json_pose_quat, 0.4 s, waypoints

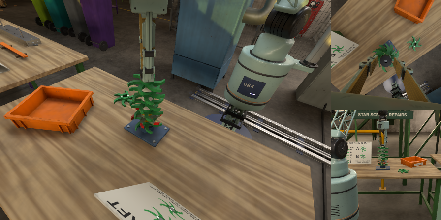R 742 -327 1082, 0 0 -100, -71 -70 0, 63. Base. Camera 1098 -48 1320, -65 -36 -68, -54 84 8
{"arm": {"position": [0.742, -0.327, 1.082], "rotation": [0.001, -0.922, 0.386, -0.001], "gripper": 0.063}, "base": [0.000, 0.000, 0.000]}

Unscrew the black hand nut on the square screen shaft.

{"arm": {"position": [0.742, -0.326, 1.084], "rotation": [0.000, -0.830, 0.558, -0.002]}}
